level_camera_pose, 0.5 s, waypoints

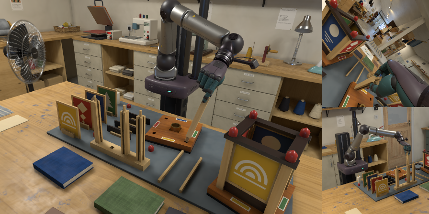R 168 289 676, -35 93 -15, -38 -29 -88, 6, tips 16 32 124, 16 62 125, 6 45 63, -10 43 56, -22 41 51. Base. Camera 493, 2 44 90, 100 -5 0
R542572419465593485462471412006t500500500i500500500m500500500r500500500l500500500 B500500500

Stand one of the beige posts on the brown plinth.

R533571415488599494457489410000t501511497i501489497l501500500
